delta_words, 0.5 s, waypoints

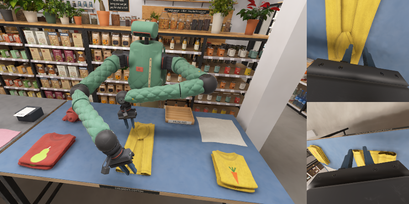R -76 623 434, 47 88 -4, -88 47 8, 30. L -122 617 756, 19 98 -9, -98 20 8, 30. Base. Camera 711, 2 49 87, 100 -5 0

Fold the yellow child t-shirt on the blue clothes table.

R left 79 up 8 away 53 tipaway 4 cw 8 tipleft 2 L right 43 away 15 tipaway 1 cw 10 tipleft 2 B500500500
